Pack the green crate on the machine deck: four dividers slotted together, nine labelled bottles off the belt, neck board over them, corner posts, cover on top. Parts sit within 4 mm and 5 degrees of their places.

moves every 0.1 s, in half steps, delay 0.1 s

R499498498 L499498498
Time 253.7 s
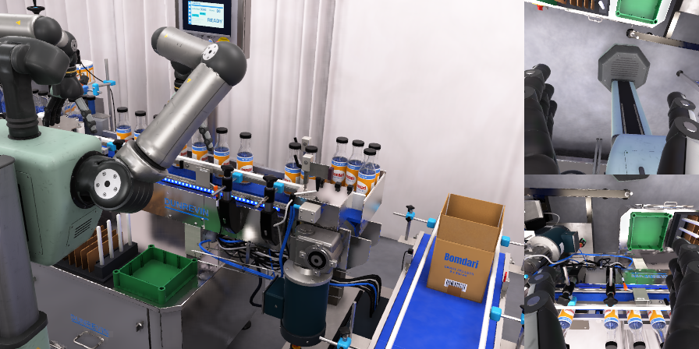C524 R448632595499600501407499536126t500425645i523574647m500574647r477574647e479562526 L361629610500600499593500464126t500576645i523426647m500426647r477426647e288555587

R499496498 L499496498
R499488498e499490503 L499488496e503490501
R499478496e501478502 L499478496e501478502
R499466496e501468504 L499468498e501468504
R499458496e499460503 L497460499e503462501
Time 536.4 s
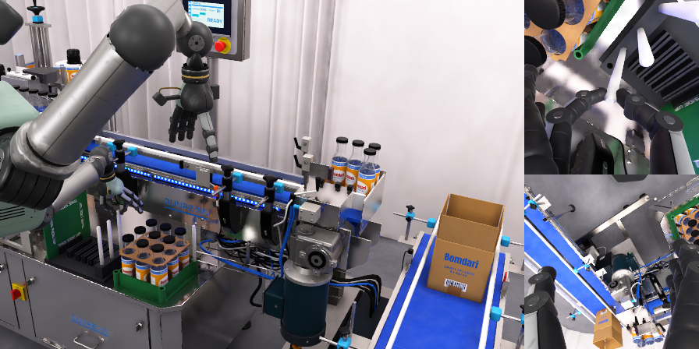C524 R464607523500600501441499581126t500425645i523574647m500574647r477574647e452537448 L371731669514598514402516485007t500513644i523416642m500488646r477415642e339685575

L500444500i500504502e491496524
L518464511500508500500e508492529
L548486530500520500500
L570500544500528500500
L575502547503530501500
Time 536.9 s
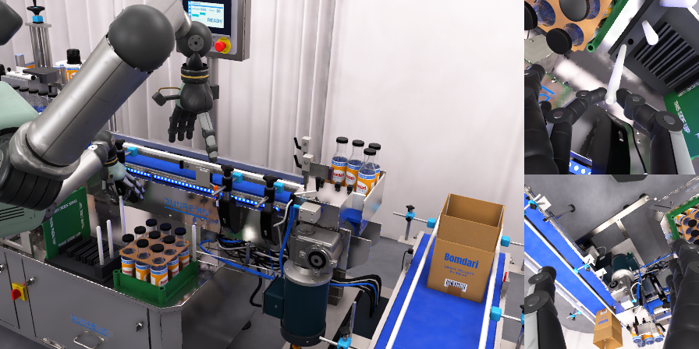C524 R463607523500600501441499581126t500425645i523574647m500574647r477574647e452537448 L376719672515598513402516492007t500513644i523421645m500488646r477420645e341683582

L564500540503526501500
L542500526502518499500
L521498514501510497500
hold
hold
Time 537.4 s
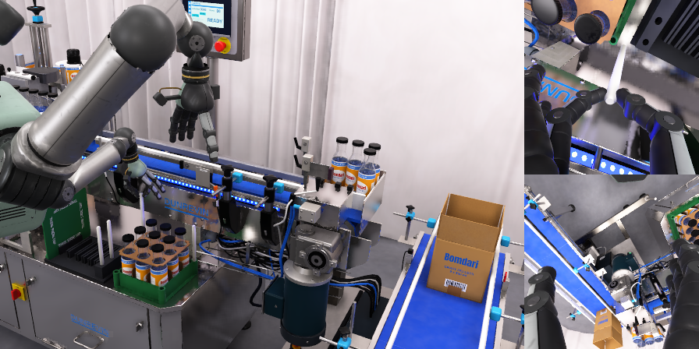C524 R464607523500600501441499581126t500425645i523574647m500574647r477574647e452537448 L391720682516598510402515513007t500513644i523422645m500488646r477420645e350676592

L499500498502500499500
hold
hold
hold
hold
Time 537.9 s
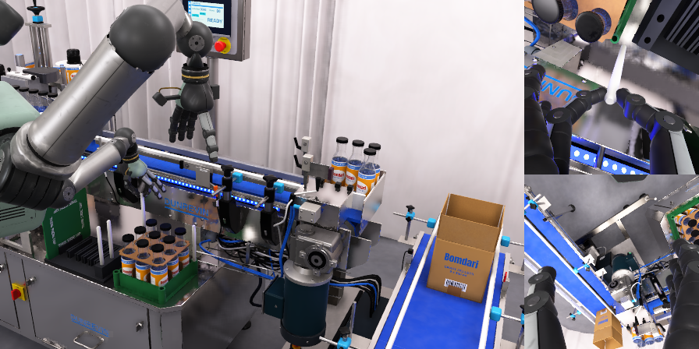C524 R464607523500600501441499581126t500425645i523574647m500574647r477574647e452537448 L391720682517598511402515513007t500513644i523422645m500488646r477420645e350676592

L499496496
hold
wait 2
L506502494
L513506489
L519508487
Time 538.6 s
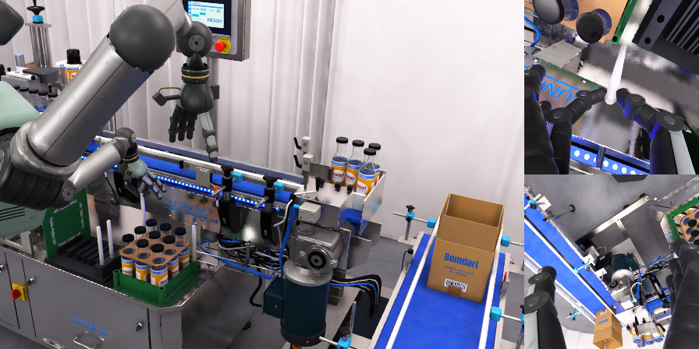C524 R464607523500600501441499581126t500425645i523574647m500574647r477574647e452537448 L392720681517598511402515513007t500513644i523422645m500488646r477420645e350676592

L521508487
L519506487
L516506491500500500500
L510510492
L505514496
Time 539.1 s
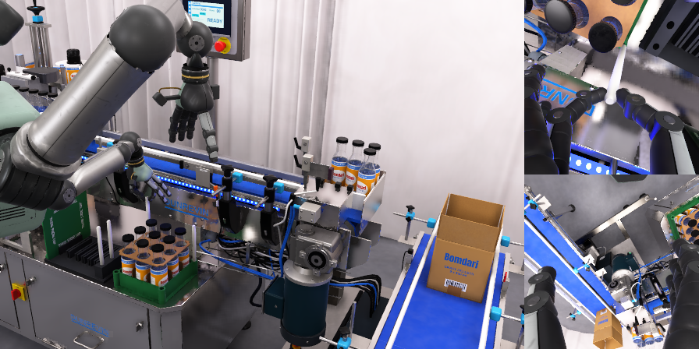C524 R464607523500600501441499581126t500425645i523574647m500574647r477574647e452537448 L397723678517598511402515513007t500513644i523422645m500488646r477420645e352676590

L501518497
L499516498
L499510498
hold
L497498499500500500500
